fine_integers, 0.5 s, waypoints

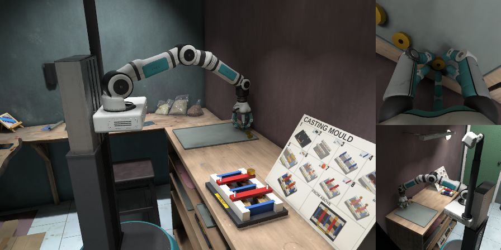R 702 292 30, 1 0 -100, 9 100 0, 38, tips 0 -27 147, 26 -9 147, 16 22 147, -16 22 146, -26 -8 147. Base. Camera 295 -1234 584, 6 94 -33, 100 -7 -3
70168,29181,3014,1359,31316,-15,3832,0,-2719,14653,2587,-854,14659,1600,2192,14657,-1606,2190,14638,-2586,-806,14655,0,0,0

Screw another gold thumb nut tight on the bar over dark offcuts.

68751,28892,2540,1360,31314,-10,3887,0,-2717,14657,2625,-888,14631,1653,2163,14682,-1576,2259,14612,-2643,-774,14684,-20,-22,5
